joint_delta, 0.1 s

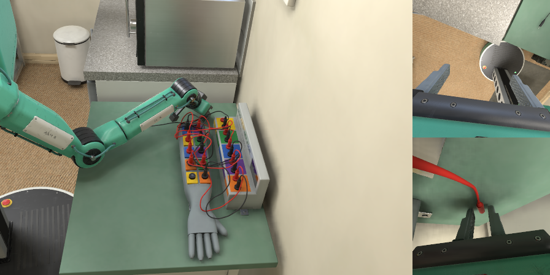R joints 33 -9 -19 71 10 -66 168, 749 26 22, 53 34 -78, -54 84 0, 25. L joints 117 77 -79 137 -57 110 -114, 321 330 411, 0 0 -100, 0 -100 0, 110. Torso joints 674. Camera 332 -1048 931, 28 69 -67, 95 -29 10

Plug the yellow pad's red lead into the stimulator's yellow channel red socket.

R498499500493498509498500 L500500500500501500500500
